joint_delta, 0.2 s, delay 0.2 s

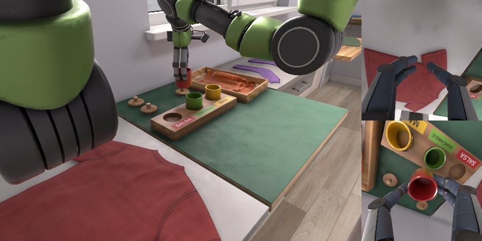R joints -7 1 107 -34 -85 -126, 507 -233 926, 0 -1 -100, -63 78 -1, 48, tips 0 -32 145, 12 33 146, -12 33 146. L joints 4 6 101 39 -95 111, 517 180 922, 0 0 -100, 28 -96 0, 19, tips 0 19 145, 12 -17 146, -12 -17 147. Torso joints 708. Base. Camera -63 250 1173, 67 -55 -50, -65 -76 -3

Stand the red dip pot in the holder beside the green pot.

R351433535475483580485t500513497i500489498m500488498 L500501499500500500500t500500500i500500500m500499500 B500500500
